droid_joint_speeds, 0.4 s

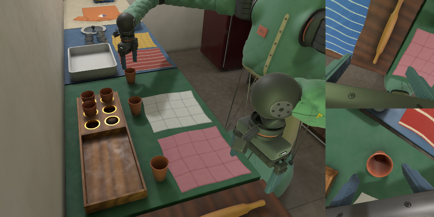R joints 88 61 -89 112 -92 89 -75, 715 -338 117, 0 0 -100, -81 -59 0, 86. L joints 95 72 -85 103 94 -98 32, 718 519 236, 0 0 -100, 0 -100 0, 110. Torso joints 561. Base. Camera 1078 770 709, -35 -71 -61, -90 45 0

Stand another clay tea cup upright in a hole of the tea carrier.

[-0.01, 0.01, 0.00, 0.01, -0.01, -0.01, 0.00, 0.22, 0.00, 0.00, 0.00, 0.00, 0.00, 0.00, 0.00, 0.00, 0.000, 0.000, 0.000, 0.000]
